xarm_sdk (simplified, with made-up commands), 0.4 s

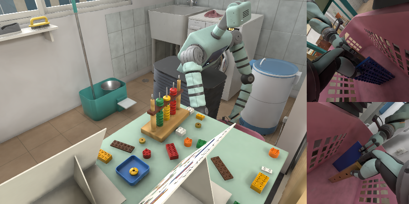R 380 -108 209, -1 12 -99, -9 99 12, 7, tips 14 28 105, 20 47 105, 4 47 105. L 362 -13 214, 2 -12 -99, -10 99 -12, 2, tips 7 -29 104, 20 -43 105, 5 -44 105. Base. Camera 803 -1154 1320, -60 58 -55, 71 70 -3
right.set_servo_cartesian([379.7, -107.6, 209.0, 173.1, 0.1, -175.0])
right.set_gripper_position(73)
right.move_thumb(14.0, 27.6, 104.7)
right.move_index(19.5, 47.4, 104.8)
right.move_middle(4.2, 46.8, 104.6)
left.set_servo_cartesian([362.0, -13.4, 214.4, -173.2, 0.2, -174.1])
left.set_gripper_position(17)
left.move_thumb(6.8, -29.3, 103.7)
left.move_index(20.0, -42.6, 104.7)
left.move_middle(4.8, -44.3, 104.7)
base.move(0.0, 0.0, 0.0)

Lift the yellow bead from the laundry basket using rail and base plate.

right.set_servo_cartesian([388.5, -115.9, 208.8, 173.2, 0.2, -175.0])
right.set_gripper_position(0)
right.move_thumb(15.4, 44.2, 98.8)
right.move_index(17.7, 36.7, 100.2)
right.move_middle(4.4, 42.4, 102.8)
left.set_servo_cartesian([367.0, -12.3, 217.2, -173.2, 0.1, -171.9])
left.set_gripper_position(0)
left.move_thumb(7.8, -40.1, 100.4)
left.move_index(19.0, -40.6, 104.7)
left.move_middle(4.5, -36.9, 101.3)
